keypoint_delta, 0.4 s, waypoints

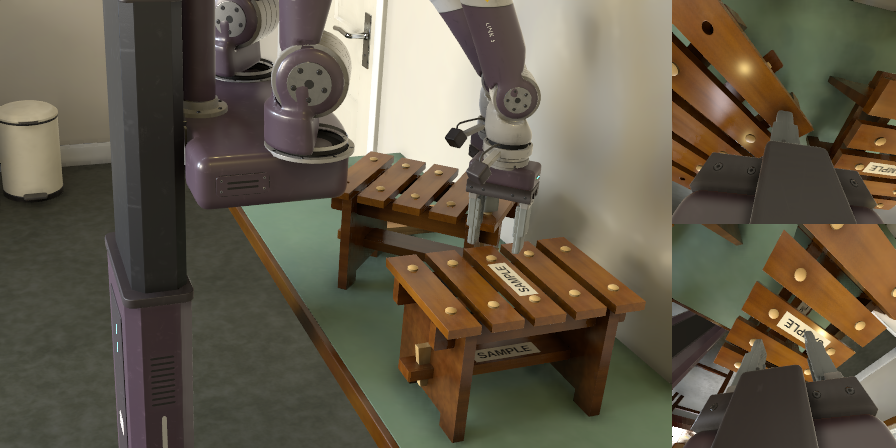R 267 590 1249, 1 100 0, 91 0 -42, 56. L 292 626 1462, 1 100 0, 34 0 -94, 0. Base. Camera 842, 2 42 91, 100 -5 0

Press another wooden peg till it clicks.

R502501499499499501499499501 L500484522499500498496500506 B500500500
